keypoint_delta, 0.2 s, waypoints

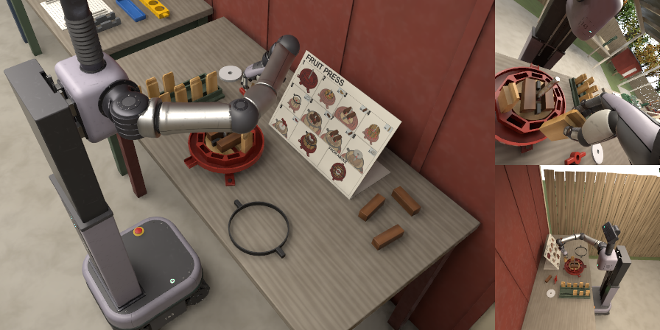R 21 1016 1161, 0 100 0, -98 0 22, 11, tips 13 27 105, 21 50 106, 5 51 105, -8 36 47. Base. Camera 1245, 0 77 64, 100 0 0

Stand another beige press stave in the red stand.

R504533449491500505511500493t502518493i497489496m500493497r500500500 B500500500
